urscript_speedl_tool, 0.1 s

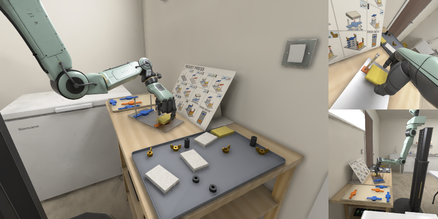R -1 318 727, 0 100 0, 73 0 -68, 46, tips 19 12 149, 19 100 150, 8 53 84, -13 49 77. Base. Camera 373, -1 37 93, 100 2 0

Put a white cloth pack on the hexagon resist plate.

speedl(in_tool([-0.001, 0.018, -0.238, 0.02, -0.03, 0.04]), a=5)
rq_move(152)
set_thumb([0.000, 0.000, 0.000])
set_index([0.000, 0.000, 0.000])
set_middle([0.000, 0.000, 0.000])
set_ring([0.000, 0.000, 0.000])
set_base([0.000, 0.000, 0.00])
